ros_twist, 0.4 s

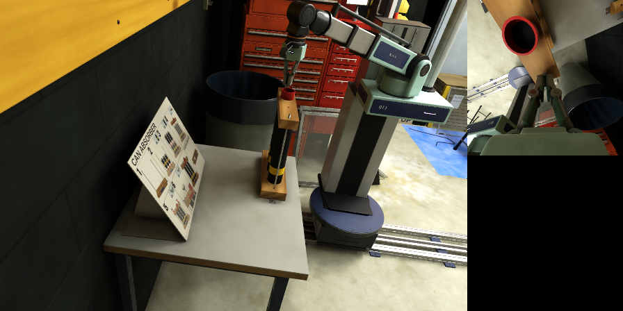R 391 -524 347, 0 0 -100, -35 -94 0, 3. Camera 1521 -625 731, -84 -5 -54, -12 99 9

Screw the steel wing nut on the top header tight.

twist: {linear: {x: 0.001, y: 0.000, z: -0.002}, angular: {x: 0.00, y: 0.00, z: -1.46}}
gripper: {position: 0.000}
